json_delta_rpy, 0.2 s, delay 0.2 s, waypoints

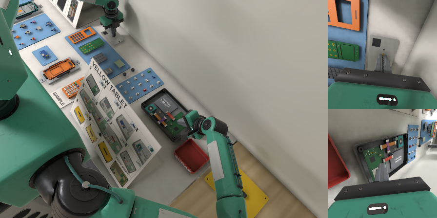R 539 -175 49, -1 64 -77, 1 77 64, 0. L 626 439 19, -1 0 -100, 100 1 -1, 2. Base. Camera 113 -391 948, 40 30 -87, 74 -66 11

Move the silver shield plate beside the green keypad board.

{"right": {"position": {"x": 0.5, "y": 0.3, "z": 0.6}, "rotation": {"roll": -0.6, "pitch": 0.1, "yaw": -0.1}}, "left": {"position": {"x": 0.0, "y": -0.8, "z": -8.3}, "rotation": {"roll": 0.0, "pitch": 0.0, "yaw": 0.1}, "grip": 0.00}, "base": {"forward": 0.5, "left": 0.0, "turn_left": 0.0}}
